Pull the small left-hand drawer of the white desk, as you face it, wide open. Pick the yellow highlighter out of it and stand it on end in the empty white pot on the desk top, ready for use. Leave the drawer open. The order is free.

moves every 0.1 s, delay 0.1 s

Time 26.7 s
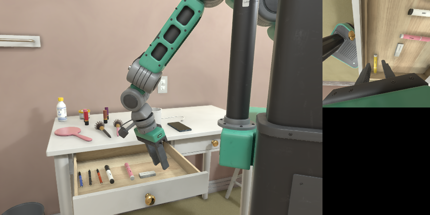C513 R503598441534593517442506581038e531461414

R508512504502512495500
R505509502502508497500
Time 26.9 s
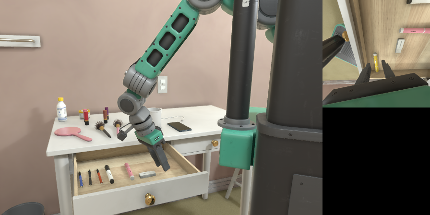C513 R504601442538591515448507585038e529464415

R503505501501504498500
hold
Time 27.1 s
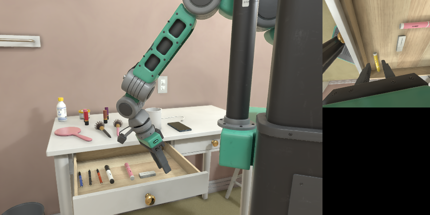C513 R505602442542590514454507589038e528466416

hold
hold
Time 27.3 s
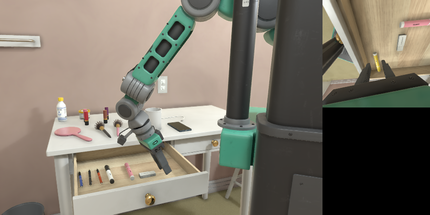C513 R506603442543589514455507589038e527467416

R502505501500501501500
R504512501
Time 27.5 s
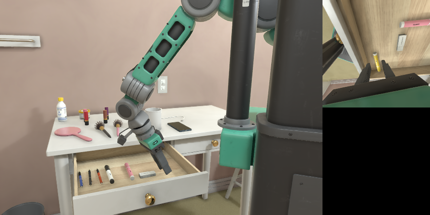C513 R506603442543589514455507589038e527467416

R508521502
R509525502500501500500
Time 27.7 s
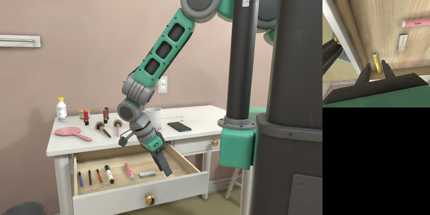C513 R507607443542590513456507590038e527469417

R509525502
R506522502
